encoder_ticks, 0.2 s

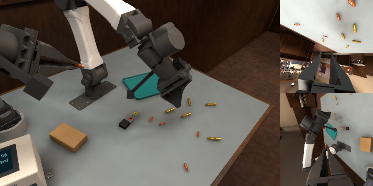R joints 52 -5 90 43 58 -117, 285 79 324, 0 86 -51, 9 -51 -86, 6. L joints -1 -16 127 25 109 21, 392 348 121, 64 34 -69, -49 87 -3, 30. Camera 584 -111 527, -46 64 -62, 79 62 5
2639,1988,3068,2532,2710,720,6,2034,1870,3499,2333,3290,2292,30

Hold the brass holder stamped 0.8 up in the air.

2639,1988,3068,2532,2710,720,2,1996,1947,3465,2365,3355,2411,30
